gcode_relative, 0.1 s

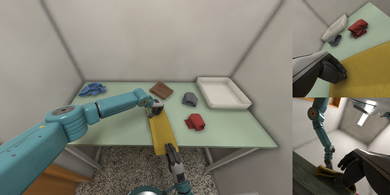R 317 -126 820, 98 18 -10, 9 2 100, 31, tips 15 21 124, 21 67 125, 4 68 125. L 528 -107 820, 0 0 -100, -50 86 0, 0, tips 15 -41 124, 21 -54 124, 4 -53 125. Base. Head -5 46. Camera 148 -7 1366, 69 -6 -72, -9 -100 0

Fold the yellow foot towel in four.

T1 G91 G1 X0.0 Y-0.1 Z-0.9 A0.0 B0.0 C0.0 S22.4
T1 M100 (thumb) 0.0 1.1 0.0
T1 M100 (index) 0.0 -1.6 0.0
T1 M100 (middle) 0.0 -1.6 0.0
